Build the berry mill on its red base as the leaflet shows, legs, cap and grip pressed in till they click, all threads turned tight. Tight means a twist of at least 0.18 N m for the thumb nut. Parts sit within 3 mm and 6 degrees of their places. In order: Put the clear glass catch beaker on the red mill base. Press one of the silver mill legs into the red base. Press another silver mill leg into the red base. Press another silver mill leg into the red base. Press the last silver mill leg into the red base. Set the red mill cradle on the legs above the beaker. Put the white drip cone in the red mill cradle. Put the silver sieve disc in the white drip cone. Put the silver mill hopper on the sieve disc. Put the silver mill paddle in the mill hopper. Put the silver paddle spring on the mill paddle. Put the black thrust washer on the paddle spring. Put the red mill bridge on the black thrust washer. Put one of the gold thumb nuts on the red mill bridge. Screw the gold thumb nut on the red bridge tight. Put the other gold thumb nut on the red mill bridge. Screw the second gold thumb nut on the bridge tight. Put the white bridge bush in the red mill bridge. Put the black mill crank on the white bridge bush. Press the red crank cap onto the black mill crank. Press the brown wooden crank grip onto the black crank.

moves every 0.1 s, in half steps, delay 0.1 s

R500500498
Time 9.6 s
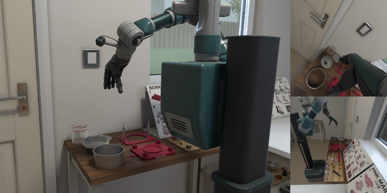C510 R470534484500600500447500585096t515488623i521606624m504606625r487607622l472604602e552459502

R500494498
R500480498e500482500
R499462496e500464500
R499452496e498454500
R499456496e498456500
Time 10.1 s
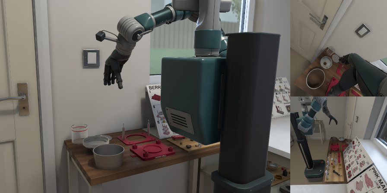C510 R470529484500600500447500585096t515488623i521606624m504606625r487607622l472604602e552455502

R500466498e496462501
hold
hold
R499500496
hold
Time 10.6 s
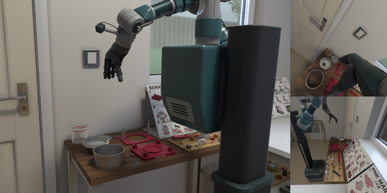C510 R470524484500600500447500585096t515488623i521606624m504606625r487607622l472604602e552448502

hold
hold
B498504498
B494516491
B489530482
B486538477
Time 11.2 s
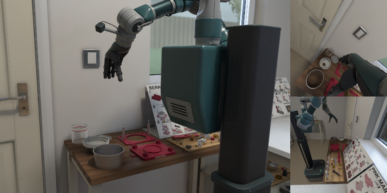C510 R469524484500600500448500585096t515488623i521606624m504606625r487607622l472604602e551448500

B487535480
B492523488
hold
hold
hold
